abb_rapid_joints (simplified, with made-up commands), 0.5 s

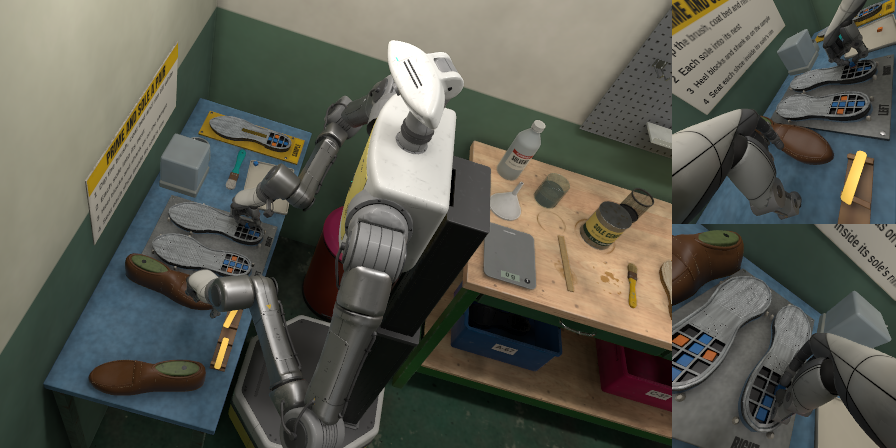R joints 15 42 -75 126 -1 -88 88, 369 -150 40, -20 0 -98, 97 -11 -20, 0, tips 18 38 122, 19 62 124, 7 47 71, -10 45 64. L joints -3 44 -44 135 17 -63 20, 393 173 103, -1 0 -100, -77 64 1, 45, tips 12 -9 132, 16 -93 134, 7 -47 80, -11 -43 71. Torso joints 890. Base. Camera 231 931 1439, -7 -64 -76, -95 -18 24
T_ROB_R: MoveAbsJ [15.1,41.9,-74.5,125.5,-1.1,-87.8,88.1], v10, fine, tool0;
T_ROB_R: g_MoveTo 0.0;
T_ROB_R: Set_thumb [17.7,38.5,122.3];
T_ROB_R: Set_index [19.0,61.5,124.3];
T_ROB_R: Set_middle [7.1,47.2,71.2];
T_ROB_R: Set_ring [-10.5,44.8,64.2];
T_ROB_L: MoveAbsJ [-2.6,43.7,-43.7,134.5,16.6,-63.4,19.5], v10, fine, tool0;
T_ROB_L: g_MoveTo 44.9;
T_ROB_L: Set_thumb [11.9,-9.0,132.3];
T_ROB_L: Set_index [15.8,-93.0,134.5];
T_ROB_L: Set_middle [6.7,-47.1,80.0];
T_ROB_L: Set_ring [-10.7,-43.3,71.1];
Set_torso [890.1];
Set_base [0.0,0.0,0.0];

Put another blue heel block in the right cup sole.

T_ROB_R: MoveAbsJ [15.6,40.3,-74.6,124.5,-0.6,-88.7,87.9], v20, fine, tool0;
T_ROB_R: Set_thumb [18.6,44.0,120.5];
T_ROB_R: Set_index [19.4,56.9,121.9];
T_ROB_R: Set_middle [7.1,47.2,71.1];
T_ROB_R: Set_ring [-10.5,44.9,64.1];
T_ROB_L: MoveAbsJ [-2.6,43.7,-43.7,134.5,16.7,-63.3,19.5], v10, fine, tool0;
T_ROB_L: Set_thumb [11.9,-8.5,132.7];
T_ROB_L: Set_index [15.8,-93.1,134.4];
T_ROB_L: Set_middle [6.7,-47.1,80.1];
T_ROB_L: Set_ring [-10.7,-43.3,71.2];
